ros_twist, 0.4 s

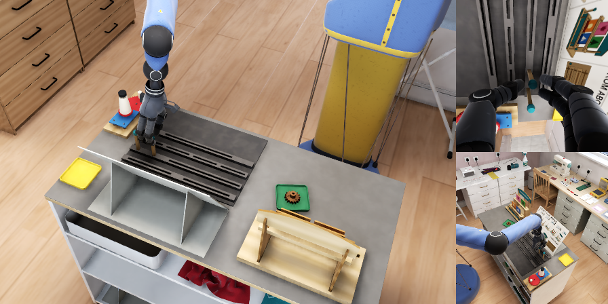R 832 -546 970, 14 -6 -99, 99 4 14, 28, tips 0 -26 177, 15 24 178, -15 24 178. Base. Camera 1704 129 2095, -61 -27 -74, -44 90 3

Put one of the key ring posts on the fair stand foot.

twist: {linear: {x: 0.000, y: -0.001, z: -0.019}, angular: {x: 0.00, y: 0.00, z: 0.00}}
gripper: {position: 0.028}
thumb: {thumb_x: 0.000, thumb_y: 0.000, thumb_z: 0.000}
index: {index_x: 0.000, index_y: 0.000, index_z: 0.000}
middle: {middle_x: 0.000, middle_y: 0.000, middle_z: 0.000}
cmd_vel: {linear: {x: 0.000, y: 0.000}, angular: {z: 0.000}}
